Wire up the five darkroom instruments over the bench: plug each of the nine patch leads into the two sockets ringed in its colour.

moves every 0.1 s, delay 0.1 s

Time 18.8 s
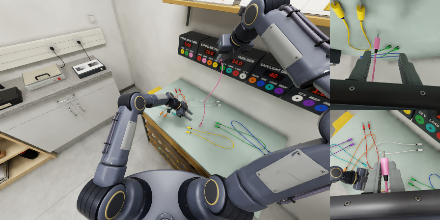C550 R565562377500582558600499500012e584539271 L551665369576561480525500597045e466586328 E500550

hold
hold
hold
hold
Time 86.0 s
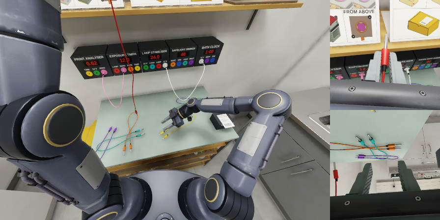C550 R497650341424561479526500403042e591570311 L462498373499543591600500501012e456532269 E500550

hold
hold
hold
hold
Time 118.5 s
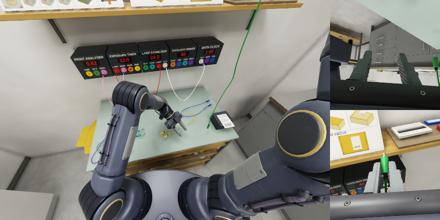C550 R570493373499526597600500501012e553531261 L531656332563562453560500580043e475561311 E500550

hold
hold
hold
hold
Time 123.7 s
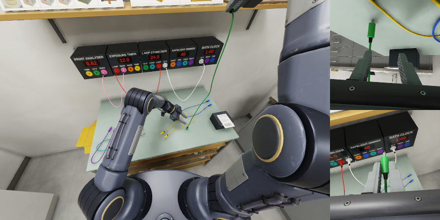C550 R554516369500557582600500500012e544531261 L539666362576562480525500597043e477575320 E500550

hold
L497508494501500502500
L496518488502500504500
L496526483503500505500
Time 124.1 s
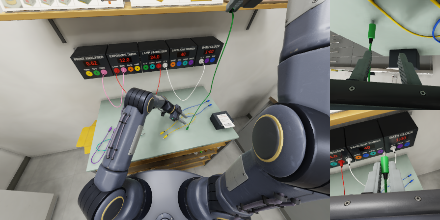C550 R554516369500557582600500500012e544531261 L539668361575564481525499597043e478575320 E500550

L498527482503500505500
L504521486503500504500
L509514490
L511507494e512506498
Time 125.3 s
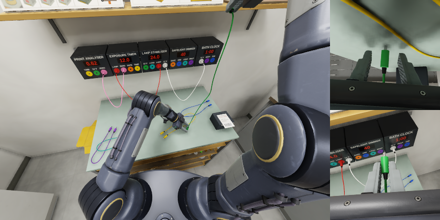C550 R554516370500557582600500500012e544531261 L543680354571569484525497597036e483577319 E500550

L499499499500500500464
hold
hold
hold
L500498498
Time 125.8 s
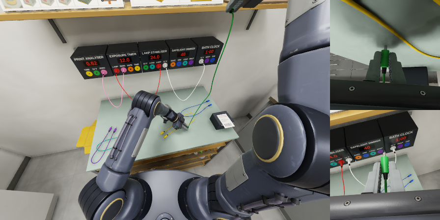C550 R554516370500557582600500500012e544531261 L543680354571569484525497597012e483577319 E500550

R496501499 L501494496501503503500
R493504500499499500500 L503490494502506507500
R490508501498499501500 L504489491504509511500
R488511502498499501500 L505490488505510514500
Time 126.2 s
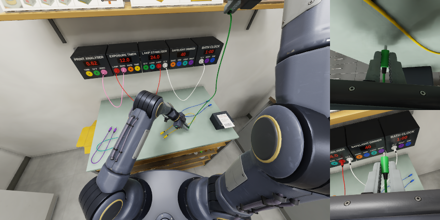C550 R552518370499558581600501501012e543531261 L544677352563575480533497594012e488574315 E500550

R486512502499499501500 L503490488506511515500
R485513501499499501500 L498488489506512514500
R485516501498499501500 L488483492507512514500
R484520501497498501500 L477477494507512514500
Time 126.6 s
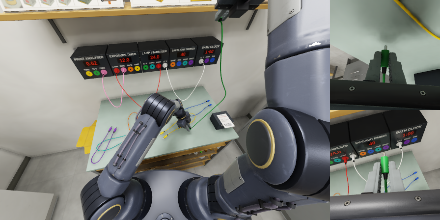C550 R547524372497560580600502502012e540531259 L543672348543588479548498587012e497569305 E500550

R482523501497498501500 L466470496508512514500
R482524500497498501500 L459467498508511512500
R482524499498498502500 L454465500508510511500e493473476
R483524499498498502500 L452465501507510510500
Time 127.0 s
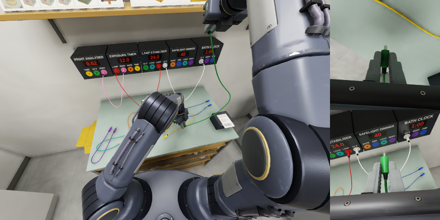C550 R540534372493563577600504505012e538531257 L527659347523596485562498578012e496558294 E500550

R485523499497499501500 L452466501507509509500
R485523499497499501500 L451466502507508509500
R485522499498498501500 L452467503507507508500
R487522498498498501500 L452467503506507507500
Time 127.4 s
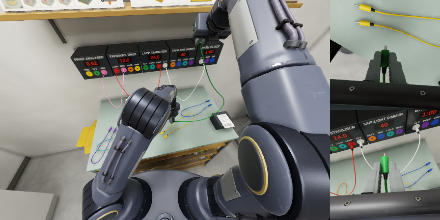C550 R534544373491566575600506507012e536532255 L508645348510599493571498570012e489548286 E500550

R487522499498499501500 L451466503506508507500
R485522499497499501500 L451467504507508507500e480483482
R484522499497498501500 L452468505507507506500e481485482
R484523500498498501500 L452468505507507506500
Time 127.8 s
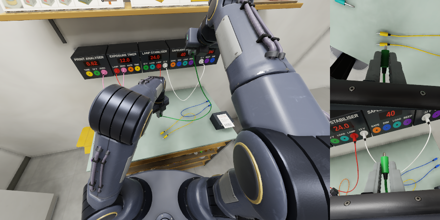C550 R528554373488568572599508509012e534532254 L488632350500600502578499562012e480540278 E500550

R483523501498498501500 L452468505507507506500
R481524502497498502500 L451468506508507506500
R480524502497498502500 L452470508508507506500
R479525503497498501500 L452470509508507505500
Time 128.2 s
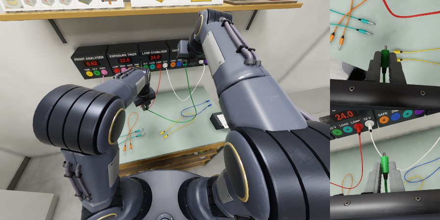C550 R521564374485571569599511511012e532533256 L468619353493599513585499553012e469535271 E500550

R477525504497498501500 L452471509508507505500
R474526505497498502500 L451472510508507505500
R471528506496497502500 L451473513508507505500
R468529508496497502500 L451474515508507505500e478498495
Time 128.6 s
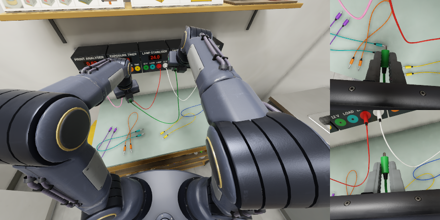C550 R510575377481574565598513514012e526535260 L447607358488596525590499544012e456532267 E500550

R465529511496497502500 L451476517509507505500e480499497
R462529512496497502500 L450477518509507504500
R461526513495496502500 L450478519509507504500
R462522514495496502500 L451481519509507504500
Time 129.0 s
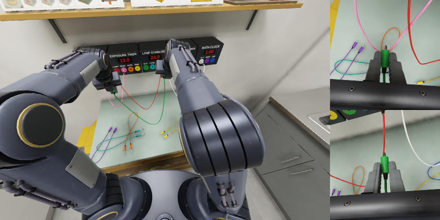C550 R494588382477577559597516517012e518539270 L426598366486591538594500535012e447532267 E500550

R462516517495496502500 L451486520510508503500
R461510520496497502500 L450490521510508503500
R466503519497497502500 L457494519509506503500
R473500516497497502500 L467496515507505502500
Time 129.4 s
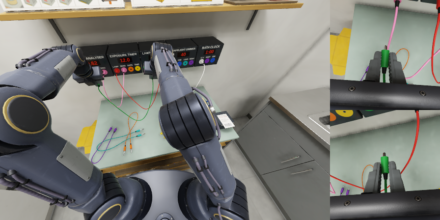C550 R478593390472581552596520521012e511548282 L406594374487585551597500525012e440533270 E500550

R486498509 L482497508504503501500
hold
hold
hold
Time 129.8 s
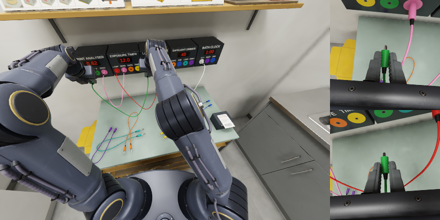C550 R474593392470581550595521522012e510550286 L401593376488583554598500522012e438534272 E500550

L501499499
hold
R502499500
hold
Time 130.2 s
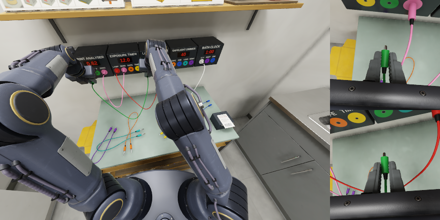C550 R474592393471581551595521522012e510551286 L401593376488583554598500522012e438534272 E500550

R502499499
hold
hold
hold
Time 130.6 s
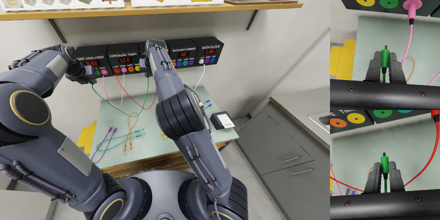C550 R475592393471581551595521522012e510551287 L401593376488583554598500522012e438534272 E500550

hold
hold
hold
R500500507504501501500 L499500508503500501500
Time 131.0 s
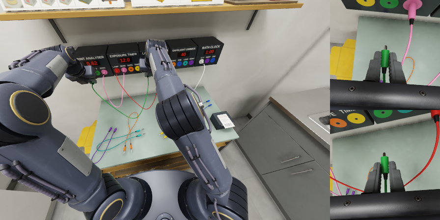C550 R475592393471581551595521522012e510551287 L401593376488583554598500522012e438534272 E500550

R499501516509502502500 L497501518505500501500
R498502524511502502500 L496502525506500501500
R497501525510502502500 L496501526506500501500
R498500520507502501500 L497500521504500501500
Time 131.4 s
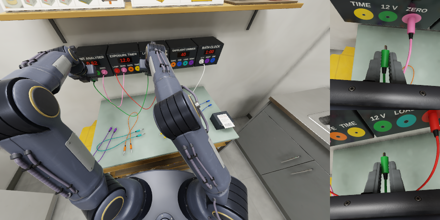C550 R473593401470573561595521522012e508553289 L399594386487579560598500522012e438536279 E500550

R498499513 L498499514
R499499508 L499498508
R499499507 L500498506
R499499508 L499498508
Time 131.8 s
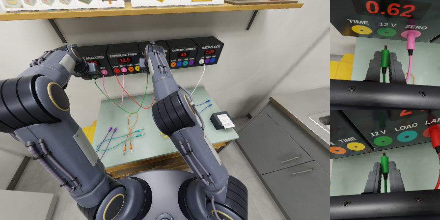C550 R472593406471571564596520521012e507556293 L398594391486578561598500522012e439538284 E500550

R500499509 L499499509
R499499510 L499499510
R500499511500500501500 L499499510
R502499512500501501500e492521516 L499499511
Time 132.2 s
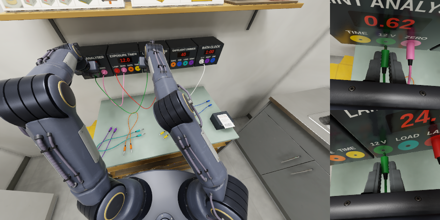C550 R471593411470571563596521521012e508560298 L397594395486578561598500522012e439540289 E500550

R500499510500500500500e481532515 L499499510
R499500509e480532512 L498499512
Re486523507 L498500514
R500500505
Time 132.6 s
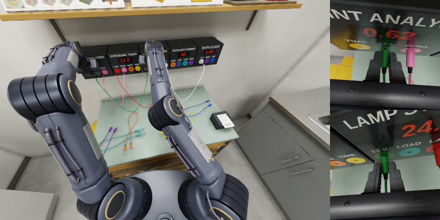C550 R470593414470572563595521522012e501571303 L396594400487579560598500522012e438543295 E500550

L499500509
hold
hold
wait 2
R499500505502500501500
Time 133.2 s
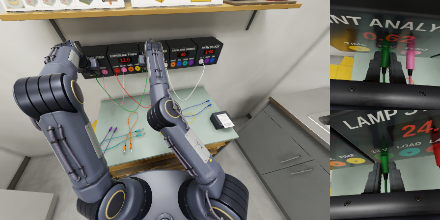C550 R470593414470572563595521521012e501571304 L396594400487579560598500522012e438543295 E500550

hold
hold
R499499505501500500500
Re497505502
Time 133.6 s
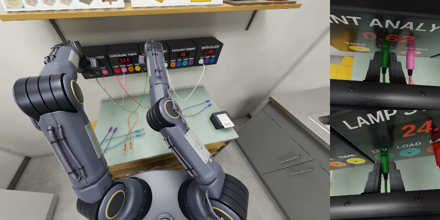C550 R470593414470572563595521522012e500571304 L396594400487579560598500522012e438543295 E500550

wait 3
R499500505
hold
hold
R502499492 L501499504
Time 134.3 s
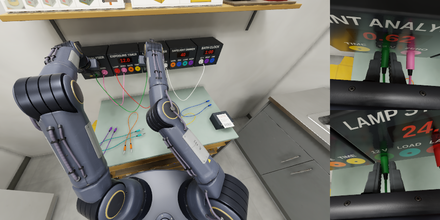C550 R470593414470572563595521522012e500573304 L396594400487579560598500522012e438543295 E500550

R505499481 L502499499
R505499478 L502499498
R504498485 L502499498
Le503501501
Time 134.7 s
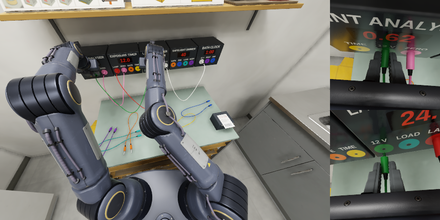C550 R472594408470571564595521522012e496569294 L396594398486578561598500522012e439542292 E500550

hold
hold
hold
hold
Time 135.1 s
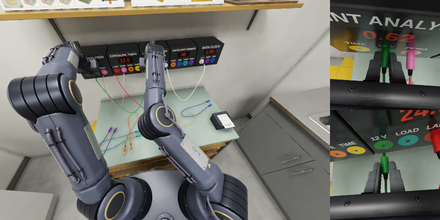C550 R472593407470571564595521522012e496568293 L396594398486578561598500522012e440542291 E500550

hold
hold
hold
R502499498
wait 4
Re506493500
Re510488499
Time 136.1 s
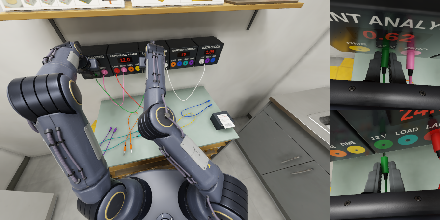C550 R472593407470571564595521522012e496567293 L396594398486578561598500522012e440542291 E500550

R502499498e512487500
R502499497e511488499
R504498485e505485487
R507497471
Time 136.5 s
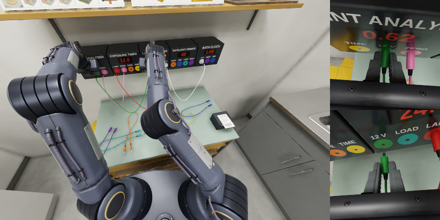C550 R472593406470571564595521522012e500561290 L396594398486578561598500522012e440542291 E500550

R510498456
R514498448500499499500
R518501445500496498500
R521505447500494497500
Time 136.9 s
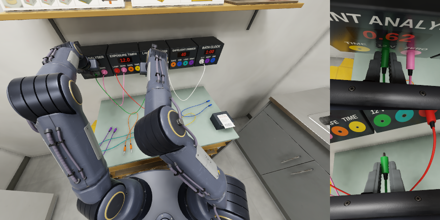C550 R477593389469571564595520523012e501550270 L396594398486578561598500522012e440542292 E500550

R525507449501491496500e525473458
R528509450501489494500e533473462
R530512451502487493500e538475466
R531514453502487493500
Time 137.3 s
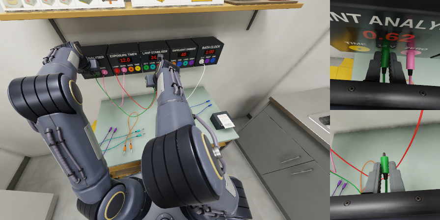C550 R487596368466572560592514536012e514539253 L396594398486578561598500522012e439542292 E500550

R532514453502486494500
R532514455503486494500
R528513460503487494500
R522510468502490495500
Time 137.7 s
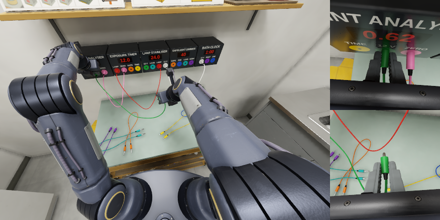C550 R499603349460572556584504555012e534533242 L396594398486578561598500522012e439542292 E500550

R514505481501494497500
hold
hold
R501499499
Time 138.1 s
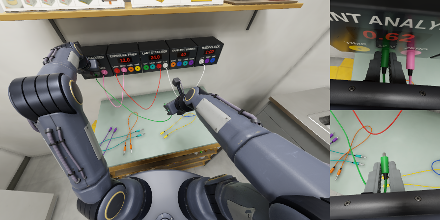C550 R504605343459573554579500561012e539532239 L396594398486578561597500522012e439542292 E500550

hold
hold
hold
hold
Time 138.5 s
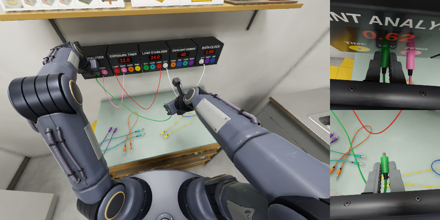C550 R504605343459573554579500561012e540532239 L396594398486578561598500522012e439542292 E500550

R500497498
R500493497500499500500
R499489495500498500500e507500496
R498485493500498500500e512500495
